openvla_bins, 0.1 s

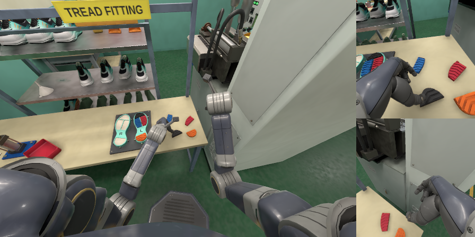R 173 -62 594, -23 18 96, 89 -35 28, 32, tips 15 14 124, 15 80 126, 6 43 74, -10 40 66, -22 39 59. L -49 54 746, 41 35 84, 47 71 -52, 33, tips 15 -12 125, 15 -78 125, 6 -44 74, -10 -40 66, -21 -39 59. Base. Camera 1505, 0 -61 -79

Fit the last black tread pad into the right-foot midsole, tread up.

128 128 128 128 128 128 87 128 128 128 128 128 128 128 128 128 128 128 128 128 128 128 136 132 131 127 128 126 75 128 125 128 128 131 128 127 128 127 128 128 128 128 128 128 128 128 128
